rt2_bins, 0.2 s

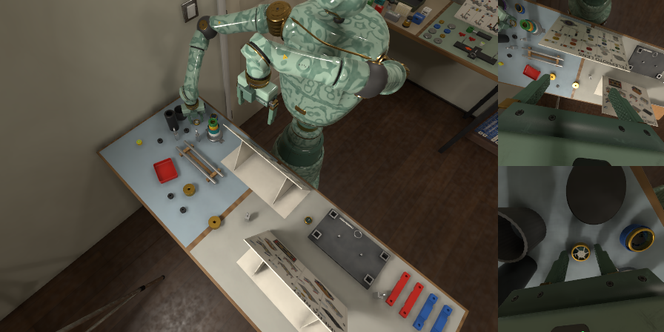R 404 -451 799, -1 1 -100, -81 58 1, 48. L 476 -3 1293, 0 0 -100, 0 100 0, 110. Base. Camera 923 337 1941, -38 -30 -87, -65 76 2

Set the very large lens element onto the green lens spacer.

0 128 130 147 128 128 121 143 128 128 128 128 128 128 0 128 128 128
